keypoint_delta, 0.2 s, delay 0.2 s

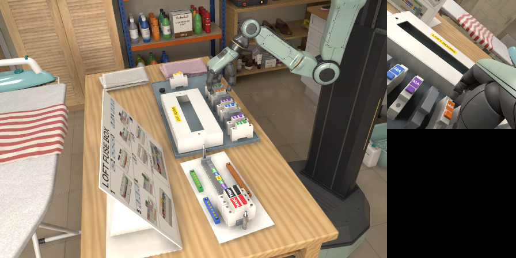R 74 652 1167, 0 100 0, -97 0 -25, 34, tips 20 19 149, 20 93 150, 8 53 90, -13 48 80. Base. Camera 735, -3 59 81, 100 5 0

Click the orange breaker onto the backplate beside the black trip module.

R500505500495500499505500501t500505500i500495500m500499500r500500499 B500500500
